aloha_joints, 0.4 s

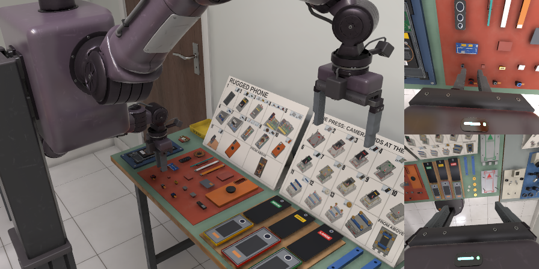R joints -11 133 3 102 -68 38 115, 425 -447 453, 0 0 -100, 0 -100 0, 110. L joints -14 -1 8 100 -7 -86 -2, 373 261 44, 0 0 -100, -3 -100 0, 26. Torso joints 855. Base. Camera -194 -896 838, 48 74 -47, 82 -57 -6
[-0.247, -0.022, 0.135, 1.744, -0.124, -1.495, -0.042, 0.24, -0.192, 2.315, 0.056, 1.786, -1.195, 0.666, 2.015, 1.00, 0.855, 0.000, 0.000, 0.000]

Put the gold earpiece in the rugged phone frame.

[-0.228, 0.037, -0.124, 1.727, -0.030, -1.492, 0.118, 0.24, -0.191, 2.315, 0.057, 1.788, -1.195, 0.665, 2.016, 1.00, 0.855, 0.000, 0.000, 0.000]
